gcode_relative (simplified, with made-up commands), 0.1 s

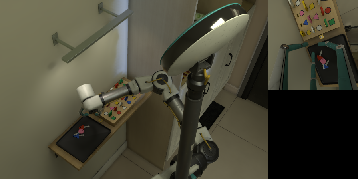R 670 6 91, 26 -21 -94, -75 57 -34, 42, tips 0 -27 200, 24 13 199, -23 14 200. Base. Camera -318 538 1514, 51 -43 -74, -62 -78 3

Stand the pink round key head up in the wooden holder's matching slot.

G91 G1 X-3.5 Y18.2 Z-10.6 A1.1 B0.8 C-5.9 S41.7
